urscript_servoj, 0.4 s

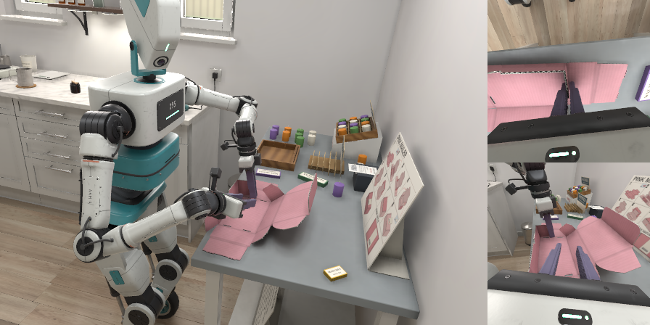R joints 6 29 -1 120 -96 74 -46, 438 -97 970, 31 87 -38, 94 -34 0, 39. L joints 73 34 -84 117 -117 92 -96, 424 109 877, 21 1 -98, -5 100 0, 7. Torso joints 372. Base. Camera 623 -1055 1554, -19 89 -42, 97 24 7
servoj([0.1069, 0.4979, -0.0203, 2.0859, -1.6699, 1.2861, -0.7997]) # right
rq_move(178) # right
servoj([1.2712, 0.5998, -1.4664, 2.0419, -2.0345, 1.6015, -1.6768]) # left
rq_move(242) # left
set_torso([0.372])
set_base([0.000, 0.000, 0.0000])

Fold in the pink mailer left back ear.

servoj([0.1586, 0.3092, -0.2434, 2.0704, -1.9020, 1.1619, -0.7369]) # right
rq_move(254) # right
servoj([1.2712, 0.6002, -1.4665, 2.0431, -2.0351, 1.6012, -1.6762]) # left
rq_move(238) # left
set_base([0.000, 0.000, -0.0005])
